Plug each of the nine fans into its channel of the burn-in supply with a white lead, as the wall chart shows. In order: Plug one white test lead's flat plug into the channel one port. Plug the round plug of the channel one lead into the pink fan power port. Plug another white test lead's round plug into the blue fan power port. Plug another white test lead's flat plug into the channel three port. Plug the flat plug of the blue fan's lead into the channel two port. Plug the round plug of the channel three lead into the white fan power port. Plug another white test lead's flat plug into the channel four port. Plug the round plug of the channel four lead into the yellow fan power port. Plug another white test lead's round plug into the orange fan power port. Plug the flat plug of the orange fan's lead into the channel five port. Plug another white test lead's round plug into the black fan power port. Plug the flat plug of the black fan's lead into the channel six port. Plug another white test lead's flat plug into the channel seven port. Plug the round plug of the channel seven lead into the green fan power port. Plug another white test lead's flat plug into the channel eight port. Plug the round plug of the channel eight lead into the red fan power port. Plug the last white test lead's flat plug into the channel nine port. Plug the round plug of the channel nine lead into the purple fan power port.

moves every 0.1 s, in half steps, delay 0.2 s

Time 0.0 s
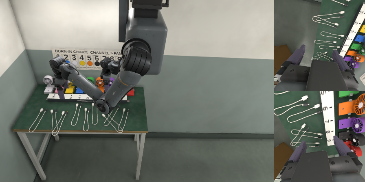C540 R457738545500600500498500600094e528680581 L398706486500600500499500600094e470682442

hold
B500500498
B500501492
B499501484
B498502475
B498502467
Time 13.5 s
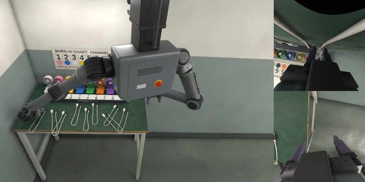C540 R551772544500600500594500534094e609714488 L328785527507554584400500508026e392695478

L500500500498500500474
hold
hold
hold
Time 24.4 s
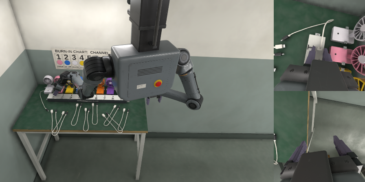C540 R551772544500600500594500534094e609714489 L345775563447585500498499600028e428711499

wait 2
L506490500
L512476500
L518462499
L520452499
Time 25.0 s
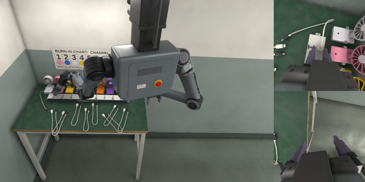C540 R551772544500600500594500534094e609714489 L346774563447585499498499600028e428711498

L520446493
L519448485
L515460481
L511474486
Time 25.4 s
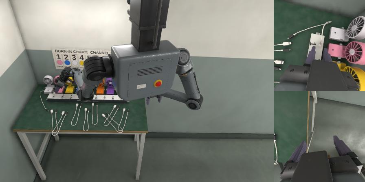C540 R551772544500600500594500534094e609714489 L350764562447585500498499600028e427713495

L504488492
L500496498
hold
hold
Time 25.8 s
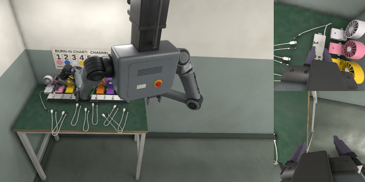C540 R551772544500600500594500534094e609714488 L353757559447585500498499600028e425713492

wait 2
L494502488498504496491
L489506476498510492500
R500500498 L483512465496516488500
L478516457493522484500
